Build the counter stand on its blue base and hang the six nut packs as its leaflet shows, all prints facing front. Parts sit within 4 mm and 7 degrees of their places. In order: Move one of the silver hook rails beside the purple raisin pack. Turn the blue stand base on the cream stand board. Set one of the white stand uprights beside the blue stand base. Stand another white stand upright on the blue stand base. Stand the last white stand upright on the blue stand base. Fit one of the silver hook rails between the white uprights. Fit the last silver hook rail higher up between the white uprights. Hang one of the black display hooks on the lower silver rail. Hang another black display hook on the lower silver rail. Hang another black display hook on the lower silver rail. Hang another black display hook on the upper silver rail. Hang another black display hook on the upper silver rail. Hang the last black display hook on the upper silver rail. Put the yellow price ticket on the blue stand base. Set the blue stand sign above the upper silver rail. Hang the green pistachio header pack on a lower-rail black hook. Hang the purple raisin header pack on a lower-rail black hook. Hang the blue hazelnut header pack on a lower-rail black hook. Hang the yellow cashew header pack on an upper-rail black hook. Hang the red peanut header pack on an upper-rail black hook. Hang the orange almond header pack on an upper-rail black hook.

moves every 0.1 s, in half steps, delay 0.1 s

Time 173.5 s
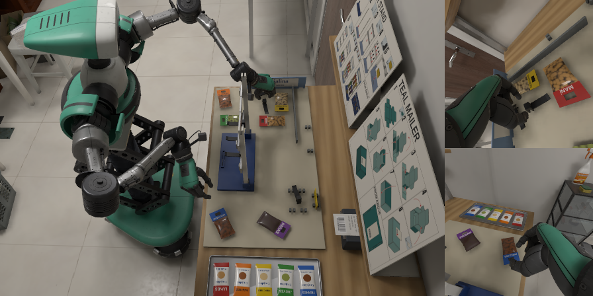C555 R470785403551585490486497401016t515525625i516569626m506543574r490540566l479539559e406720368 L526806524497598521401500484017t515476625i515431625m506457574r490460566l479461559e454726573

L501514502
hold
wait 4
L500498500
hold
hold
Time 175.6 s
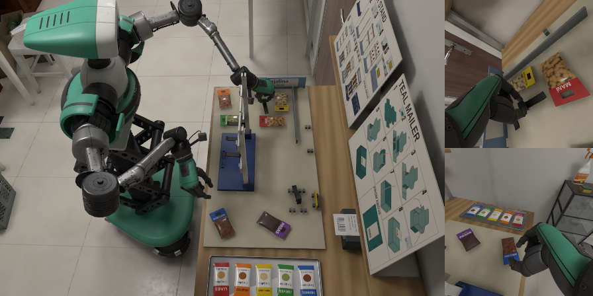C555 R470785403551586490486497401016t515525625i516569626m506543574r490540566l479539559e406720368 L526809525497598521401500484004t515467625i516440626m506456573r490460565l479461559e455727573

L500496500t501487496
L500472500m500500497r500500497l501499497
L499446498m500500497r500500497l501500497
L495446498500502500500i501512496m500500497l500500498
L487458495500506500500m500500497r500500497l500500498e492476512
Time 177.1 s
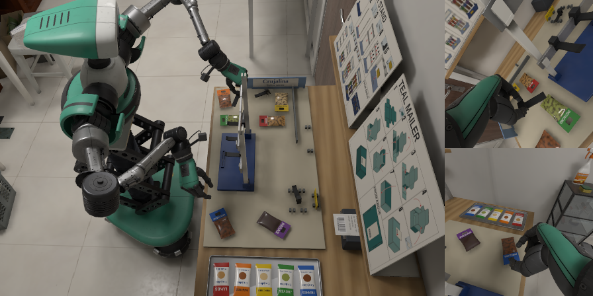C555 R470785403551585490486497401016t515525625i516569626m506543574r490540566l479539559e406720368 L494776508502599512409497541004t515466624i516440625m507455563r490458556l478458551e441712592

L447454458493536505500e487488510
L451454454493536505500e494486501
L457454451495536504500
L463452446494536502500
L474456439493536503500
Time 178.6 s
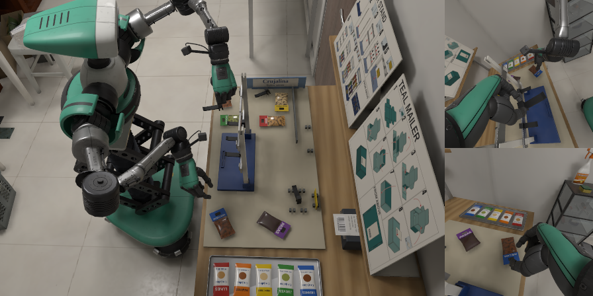C555 R470785403551586490486497401016t515525625i516569626m506543574r490540566l479539559e406719368 L483739461491600500487499599004t515466624i516440625m507455563r490457556l478458550e455708561

L538460451498532510500
L545472463498524505500
L545486478499514503500
L529494492498506501500
hold
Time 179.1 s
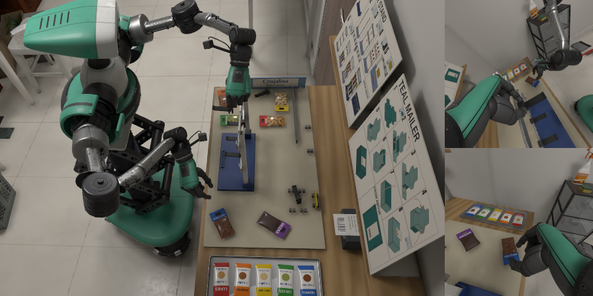C555 R470786403551586490486497401016t515525625i516569626m506543574r490540566l479539559e406719368 L493732452485599501507500600004t515466624i516440625m507455563r490457556l478458550e456710540

L503500501
hold
L500500500
L503500501
L514500503500498500500
L525502502500496500500
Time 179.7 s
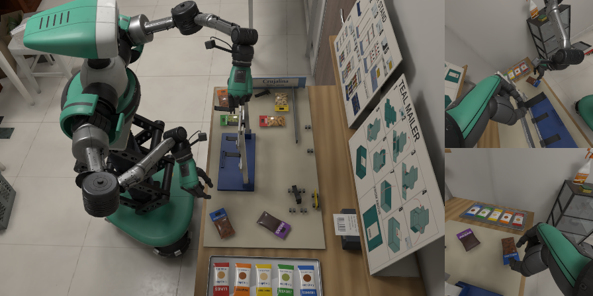C555 R470786403551586490486497401016t515525625i516569626m506543574r490540566l479539559e406719368 L493733452486599501506500600004t515466624i516440625m507455563r490457556l478458550e456710539

L526504500
L519506498
L511508500
L504510500
L500512500
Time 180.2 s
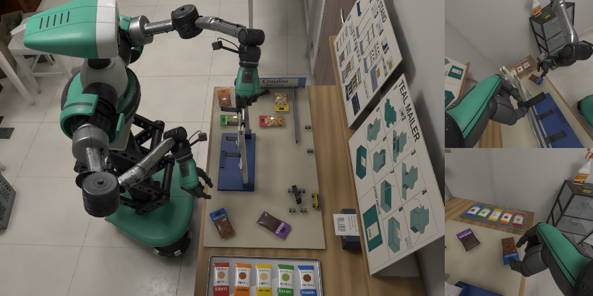C555 R470786403551586490486497401016t515525625i516569626m506543574r490540566l479539559e406719368 L499734452486599501505500600004t515466624i516440625m507455563r490457556l478458550e456712535

L498512501
L500514500
L500516500
L500518500e501500508
L501516502e501502508
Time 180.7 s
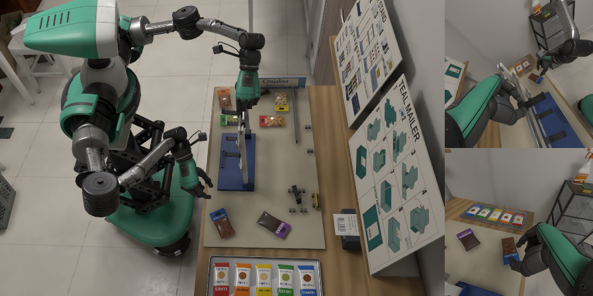C555 R470786403551586490486497401016t515525625i516569626m506543574r490540566l479539559e406720368 L499739452486599501505500600004t515466624i516440625m507455563r490457556l478458550e457713537

L501510502
hold
hold
hold
Lt501494498i501506498
Lt500499500i500501500
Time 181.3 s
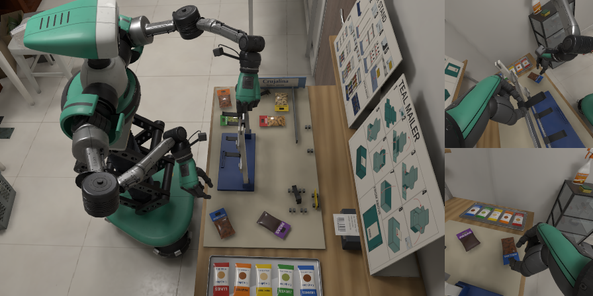C555 R470785403551585490486497401016t515525625i516569626m506543574r490540566l479539559e406720368 L499740453486599501505500600004t515466624i515440625m507455563r490457556l478458550e457714537

Lt500501500i500499500
Lt500502500i500498500
L500502500t500502500i500498500
Lt500503500i500497500
Lt500504500
Li499497500
Lt500503500
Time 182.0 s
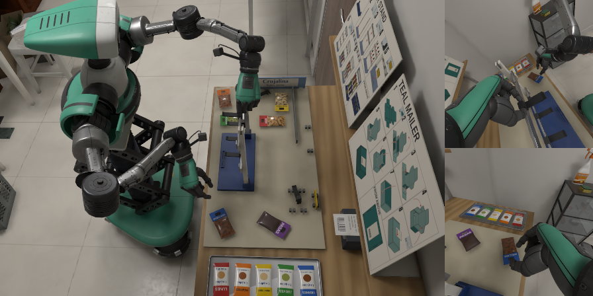C555 R470785403551586490486497401016t515525625i516569626m506543574r490540566l479539559e406720368 L499740453486599501505500600008t515469624i516437625m507455563r490457556l478458550e457714537

Lt500503500
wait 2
L500500500t500501501
Lt500498500i500503499m500501511r500503510l501503509
L499500503t501493499i501507498m500501509r500503508l501502507
L500500504t500499500i500501500m500501505r500501504l500501504
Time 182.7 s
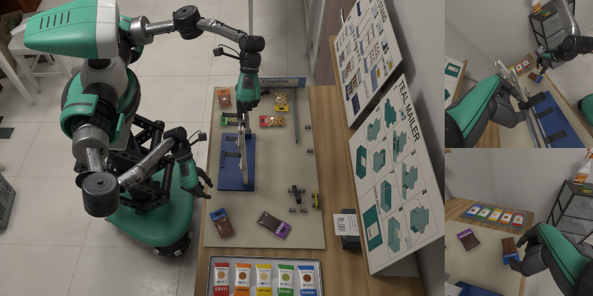C555 R470785403551585490486497401016t515525625i516569626m506543574r490540566l479539559e406720368 L499740453486599501505500600008t515470624i515438625m507457570r490460563l479461557e457714538

L500500504i500498501m499500502r500500502l500500502
Li499496501m499500502r500500502
Lt500503501r500501503
Lm500500502r500500502l500500502
Lm500500502
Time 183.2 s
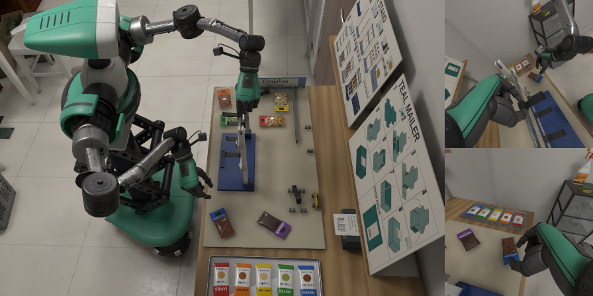C555 R470785403551585490486497401016t515525625i516569626m506543574r490540566l479539559e406720368 L499740453486599501505500600010t515471625i515435625m506457574r490460566l478461560e457714538

Lt499502500
R506488499501502497500e497506497 Lt499506500i500497500
R519470498499504494500e502508499 Lt499507500l501500500
R530450498499506492500 Lt500507500
R537434499499508492500 L502500499
R540424502498506496500 L501498497t501501500
